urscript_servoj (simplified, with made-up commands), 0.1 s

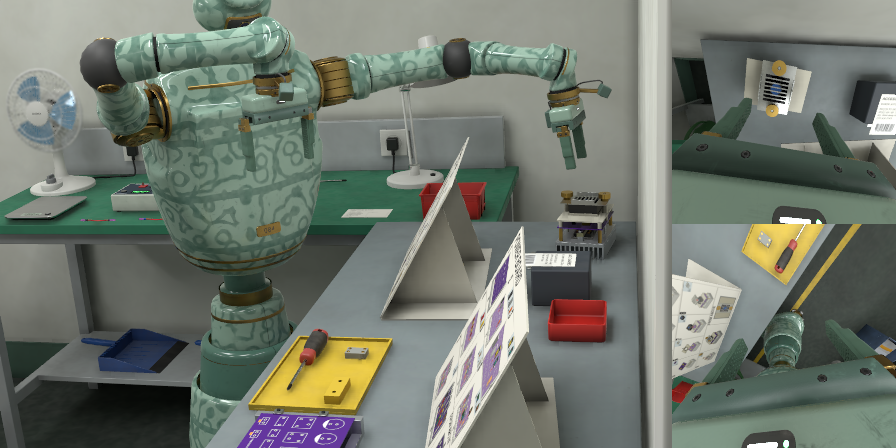R joints 128 29 -103 96 -98 110 -152, 464 -120 345, 0 0 -100, 0 -100 0, 110. L joints 111 74 -104 73 119 -98 60, 491 590 211, 14 10 -99, 52 -85 -1, 86. Torso joints 336. Base. Camera 2066 -978 754, -82 49 -29, 53 84 -8
right: servoj([2.2394, 0.5027, -1.8001, 1.6671, -1.7147, 1.9201, -2.6516])
right: rq_move(0)
left: servoj([1.9331, 1.2926, -1.8220, 1.2773, 2.0699, -1.7187, 1.0531])
left: rq_move(56)
set_torso([0.336])
set_base([0.000, 0.000, 0.0000])

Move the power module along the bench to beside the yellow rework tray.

left: servoj([1.8402, 1.2913, -1.8222, 1.2182, 1.9995, -1.5644, 0.9777])
